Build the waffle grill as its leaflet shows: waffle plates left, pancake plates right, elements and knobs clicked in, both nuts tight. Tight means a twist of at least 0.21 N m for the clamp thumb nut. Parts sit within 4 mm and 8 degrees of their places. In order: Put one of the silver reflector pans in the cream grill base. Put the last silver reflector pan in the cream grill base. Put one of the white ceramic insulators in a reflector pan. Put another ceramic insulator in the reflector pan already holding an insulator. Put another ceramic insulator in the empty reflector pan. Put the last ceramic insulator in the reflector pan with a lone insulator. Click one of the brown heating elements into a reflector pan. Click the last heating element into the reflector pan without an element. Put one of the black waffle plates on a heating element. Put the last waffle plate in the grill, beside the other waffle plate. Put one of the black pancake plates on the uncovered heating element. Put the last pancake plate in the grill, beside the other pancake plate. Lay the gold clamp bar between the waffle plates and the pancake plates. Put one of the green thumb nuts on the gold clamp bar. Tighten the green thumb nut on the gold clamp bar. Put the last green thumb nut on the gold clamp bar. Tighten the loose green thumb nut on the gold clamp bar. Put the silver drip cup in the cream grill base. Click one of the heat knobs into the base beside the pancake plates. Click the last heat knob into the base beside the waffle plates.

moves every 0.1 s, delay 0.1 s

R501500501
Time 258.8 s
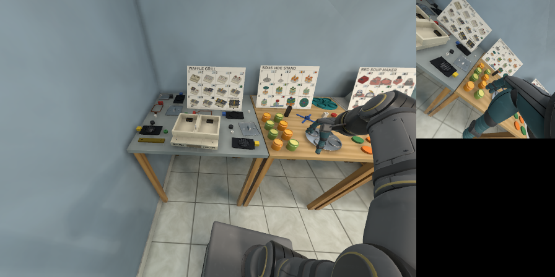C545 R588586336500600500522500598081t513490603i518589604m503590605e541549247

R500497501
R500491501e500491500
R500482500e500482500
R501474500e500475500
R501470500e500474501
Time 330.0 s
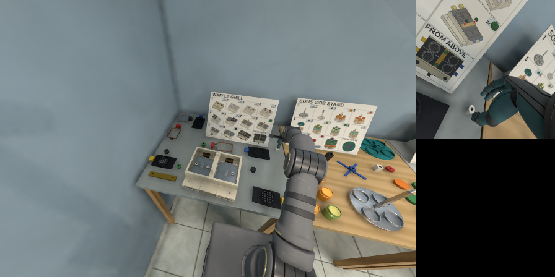C545 R607660397500600500552500585035t513516605i520563606m505563606e565583308

R502526500
R502522500
R501517500
R500513500
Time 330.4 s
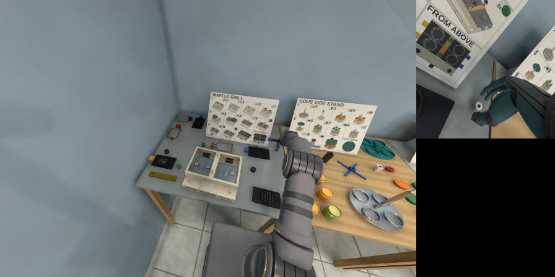C545 R608668397500600499552501585035t513516605i520563606m505563606e566587310

R500508500
hold
hold
hold
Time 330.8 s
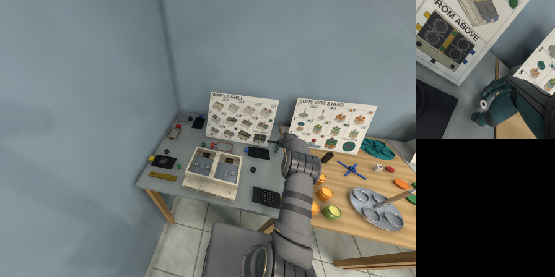C545 R608671397500600500552500585035t513516605i520563606m505563606e566589311

Rt500503500i500496500m500497500
Rt500505500i500493500m500494500
Rt500505500
Rt500505500i500493500m500494500
Rt500505500i500493500m500494500
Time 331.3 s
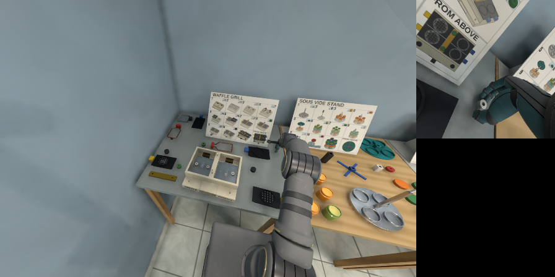C545 R608671397500600500552500585024t513520605i520557606m505557606e566589311

Rt500505500i500493500m500494500
Rt500505500i500493500m500494500
Rt500505500i500493500m500494500
Rt500500499i500492499m500494499
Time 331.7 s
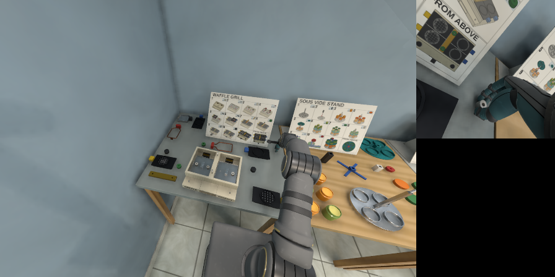C545 R608671397500600500552500585012t513525605i520549606m505550606e566589311

Rt500504498i499497498m500498498
Rt501510497i499497498m500497498
Rt501512497
Ri499497499
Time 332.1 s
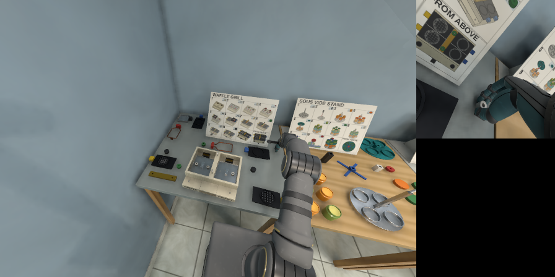C545 R608671397500600500552500585010t513525604i520546606m506549605e566589310

Rt501509498m499496498
R500498500
R500489500
R500476500
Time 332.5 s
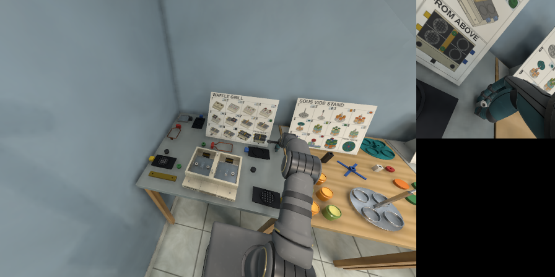C545 R608670397500600500552500585009t513526604i520547606m505549605e566589310

R498460498
R494448496
R484440492
R473438487
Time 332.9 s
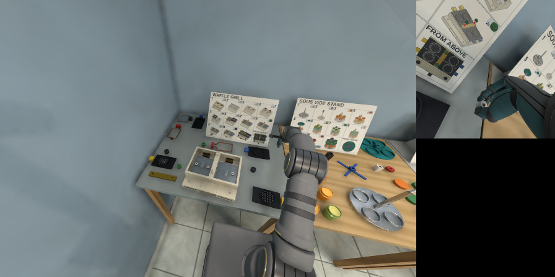C545 R607657397500600500552500585009t513526604i520547606m505549605e565582308

R458445480
R447457475
R437473471
R433485469
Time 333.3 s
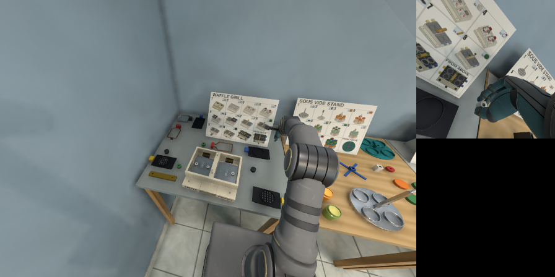C545 R592639390500600500552500585009t513526604i520547606m505549605e555567299

R431494467
R431498466
R431500467
R430500467
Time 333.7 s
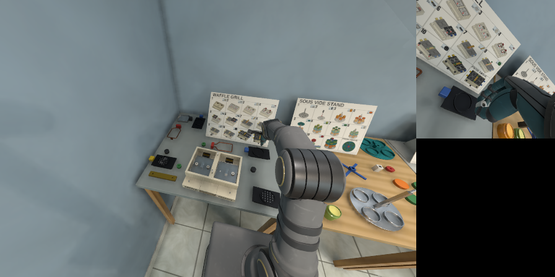C545 R568636379500600500552500585009t513526604i520547606m505549605e542557287

R430501467
R430501467
R431503467
R432507468
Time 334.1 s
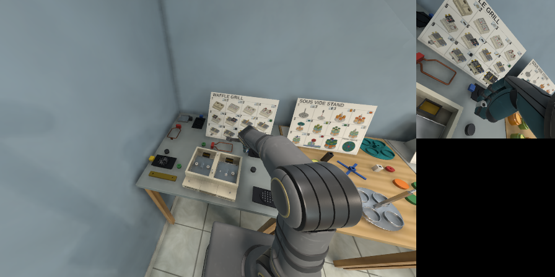C545 R543636367500600500552500585009t513526604i520547606m505549605e536552276

R435516469
R441526472
R455535478
R470540486
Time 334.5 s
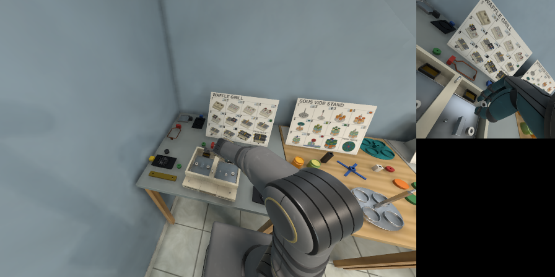C545 R521642357500600500552500585009t513526604i520547606m505549605e532551271

R484538493
R493531497
R499518499
hold
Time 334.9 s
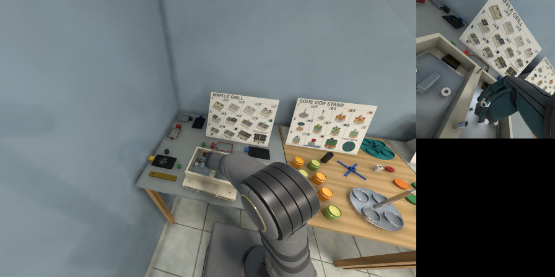C545 R515655354500600499552500585009t513526604i520547606m505549605e524555275

hold
R501500500
Rt500508498i499495498
hold
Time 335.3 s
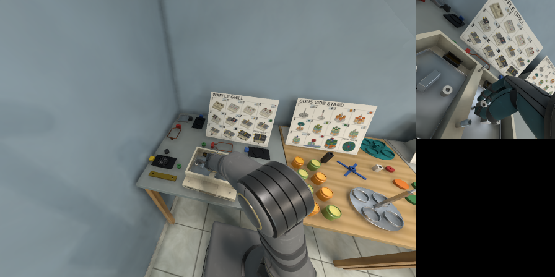C545 R515656354500600499552501585009t513526604i520547606m505549605e523555276

hold
hold
R502499501
hold
hold
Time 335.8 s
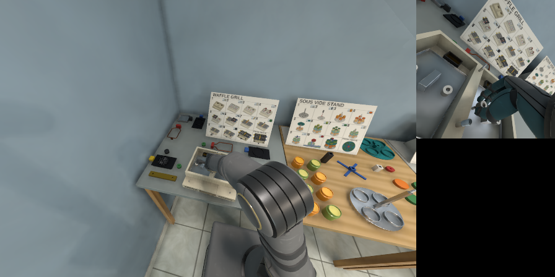C545 R515656354500600499552501585009t512526604i520546605m505549605e523555276

hold
R500500501500500499500
R499502501
R499505501
R500508500500500499500
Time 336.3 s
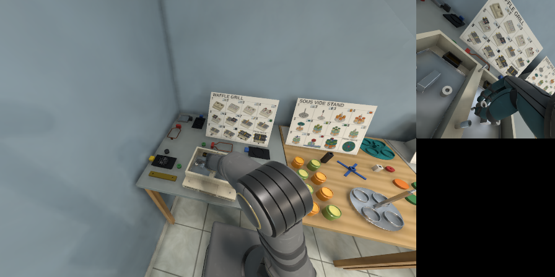C545 R515656354501600499552500585009t512526604i520546605m505549605e522556276

R500509500
R500508500
R501505500
hold
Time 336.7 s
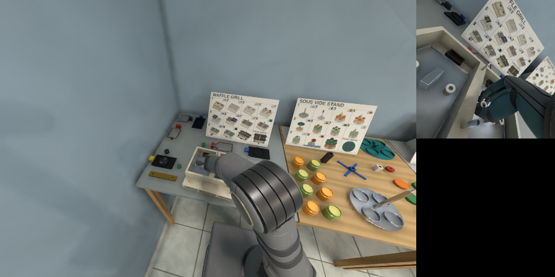C545 R514659354502600499552500585009t512526604i520546605m505549605e520557278

hold
R501500500
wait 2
R501503500
R501507500
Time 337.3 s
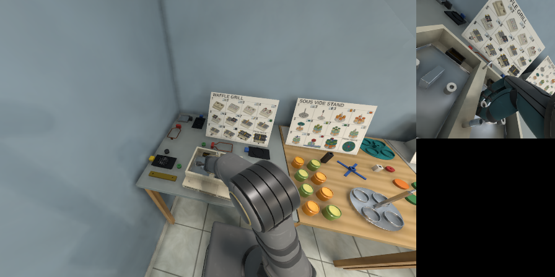C545 R514660354501600499552500585009t512526604i520546605m505549605e520557278

hold
hold
Rt502509497
R501500501
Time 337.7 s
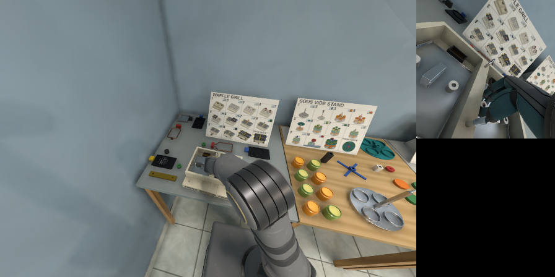C545 R514662354502600499552500585009t512526604i520546605m505549605e519558279

hold
Rt501506499i499497499m500497499
Rt500502500i500499500m500499500
Rt500499500i500501500m500501500
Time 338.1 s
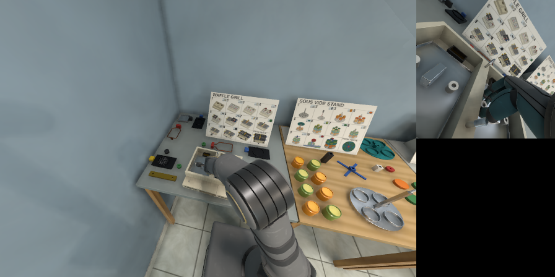C545 R514662354502600499552500585009t513526604i520547605m505549605e519558279

Rt500499500i500501500m500501500
Rt500498500i500502500m500502500
Rt500498500i500502500m500503500
Rt500495500i500507500m500507500
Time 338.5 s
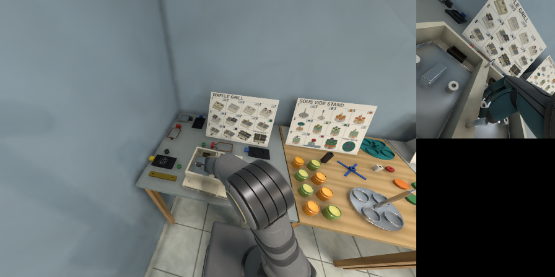C545 R514662354501600499552500585013t513524605i521548606m505551606e519558279

Rt500490500i500514500m500511500
Rt500486500i500518500m500515500
Rt500487500i499515500m500513500
Rt500493500
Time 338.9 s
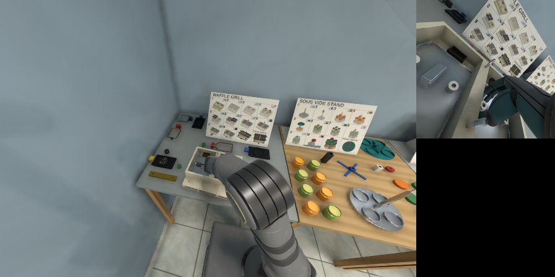C545 R514662354502600499552500585035t513515605i521562606m505562606e519558279

hold
hold
hold
R501498500
R501490500
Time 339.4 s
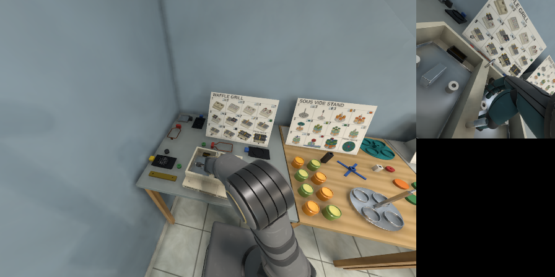C545 R514662354502600499552500585050t513508605i520570606m505570606e519558279

R501479500
R500465504500498500500
R499454510500496501500
R497449525500493501500
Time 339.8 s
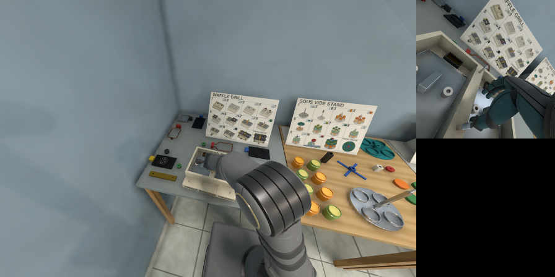C545 R514654355501600500551500586050t513508605i520570606m505570606e522556276

R495450542500491501500
R492462559500490500500
R490476570500489500500
R489491575500488500500
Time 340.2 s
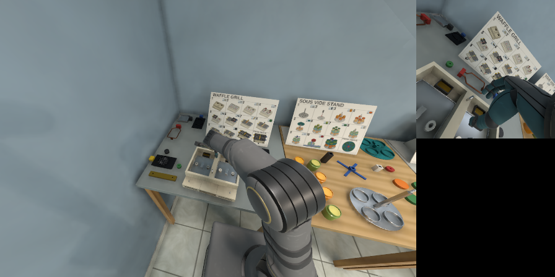C545 R512638370501600499542500591050t513508605i520570606m505570606e527554277

R489502576501487501500
R490517572501488501500
R491529564501489501500
R494539547501492501500
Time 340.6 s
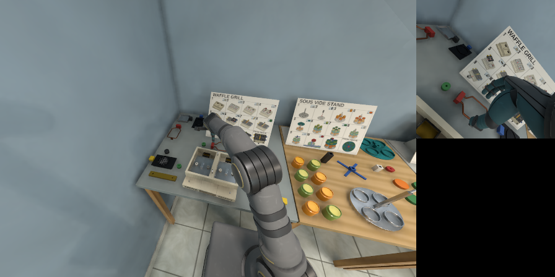C545 R507639395501600499528501596050t513508605i520570606m505570606e524566295

R496543529501494501500
R499539514
R500531505501497500500
R500518502
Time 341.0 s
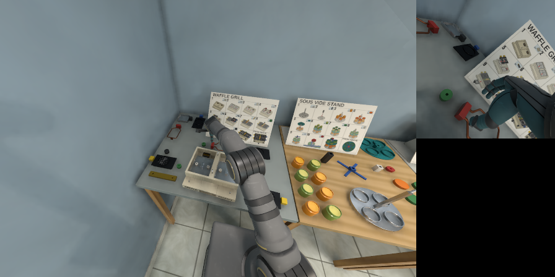C545 R506653406500600499522501598050t513508605i520570606m505570606e524581307

R501508500501499500500
hold
R501500499
hold
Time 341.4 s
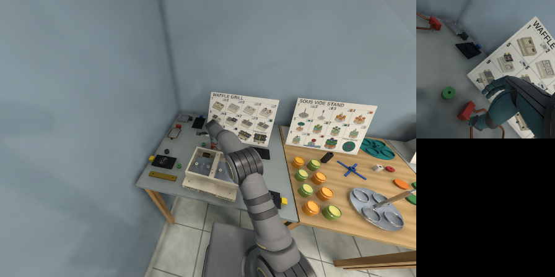C545 R506656406500600500520500598050t513508605i520570606m505570606e523583309

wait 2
R501510500
R501521499
R501526499
R501523499
